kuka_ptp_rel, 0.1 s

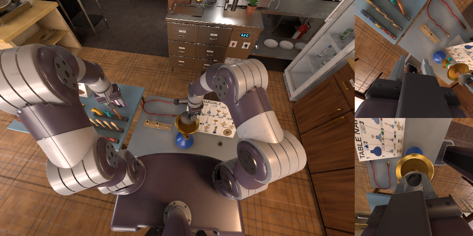R joints -20 9 49 89 0 33 96, 395 -64 418, 0 0 -100, -97 -24 0, 40. L joints 22 -3 30 109 1 36 -1, 376 315 533, 14 4 -99, 37 -93 1, 46. Torso joints 916. Base. Camera 8 4 1074, 49 2 -87, 4 -100 0

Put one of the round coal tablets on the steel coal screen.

R: PTP_REL {A1 -0.01, A2 -1.23, A3 -0.74, A4 0.61, A5 -0.02, A6 1.35, A7 0.04}
L: PTP_REL {A1 0.01, A2 -0.05, A3 0.01, A4 0.05, A5 0.01, A6 -0.02, A7 -0.02}
L: GRIP(46.2)
